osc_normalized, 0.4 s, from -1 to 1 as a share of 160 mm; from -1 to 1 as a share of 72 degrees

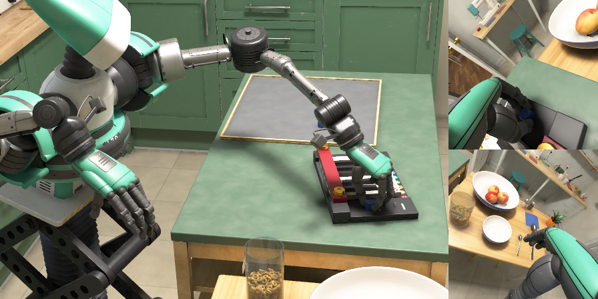R 401 -332 218, 1 0 -100, 100 1 1, 96, tips 15 -12 123, 21 106 124, 4 106 125, -13 107 122, -28 104 102. L 697 179 35, 2 0 -100, -99 13 -2, 12, tips 15 -32 124, 23 -60 125, 5 -59 124, -10 -43 56, -22 -42 51. Base. Camera 1086 -1215 915, -42 78 -46, 89 45 -4

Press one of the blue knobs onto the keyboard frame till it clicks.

[0.000, 0.000, 0.000, 0.000, 0.000, 0.000, -1.00, 0.000, 0.000, 0.000, 0.000, 0.000, 0.000, 0.000, 0.000, 0.000, 0.000, 0.000, 0.000, 0.000, 0.000, 0.000, 0.001, 0.003, 0.021, 0.000, 0.000, 0.000, 1.00, 0.005, -0.030, -0.018, -0.002, 0.010, -0.004, 0.005, 0.017, -0.008, 0.000, 0.000, 0.000, 0.000, 0.000, 0.000, 0.000, 0.000, 0.000]
